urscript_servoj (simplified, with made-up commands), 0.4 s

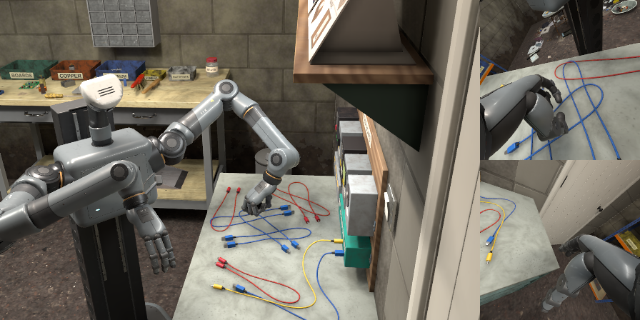R joints 80 58 -48 112 -113 95 -115, 503 -50 201, 0 0 -100, 100 0 0, 96, tips 17 -13 122, 29 106 123, 6 107 125, -18 107 121. L joints 47 124 -76 110 -44 74 67, 317 423 51, -7 20 -98, 17 97 19, 8, tips 17 -29 108, 26 -64 109, 6 -43 75, -13 -41 67. Torso joints 564. Base. Camera 1508 -472 1002, -74 51 -45, 58 82 -3
right: servoj([1.3888, 1.0162, -0.8383, 1.9613, -1.9717, 1.6667, -2.0003])
right: rq_move(0)
right: set_thumb([0.017, -0.013, 0.122])
right: set_index([0.029, 0.106, 0.123])
right: set_middle([0.006, 0.107, 0.125])
right: set_ring([-0.018, 0.107, 0.121])
left: servoj([0.8181, 2.1580, -1.3308, 1.9209, -0.7630, 1.2924, 1.1777])
left: rq_move(233)
left: set_thumb([0.017, -0.029, 0.108])
left: set_index([0.026, -0.064, 0.109])
left: set_middle([0.006, -0.043, 0.075])
left: set_ring([-0.013, -0.041, 0.067])
set_torso([0.564])
set_base([0.000, 0.000, 0.0000])

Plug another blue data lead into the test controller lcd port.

right: servoj([1.3884, 1.0170, -0.8379, 1.9619, -1.9715, 1.6662, -2.0003])
left: servoj([0.7713, 2.1782, -1.2759, 2.0396, -0.7025, 1.0497, 1.7671])
left: rq_move(232)
left: set_thumb([0.017, -0.028, 0.108])
left: set_index([0.025, -0.064, 0.109])
left: set_middle([0.006, -0.044, 0.075])
set_base([0.000, 0.000, -0.0004])
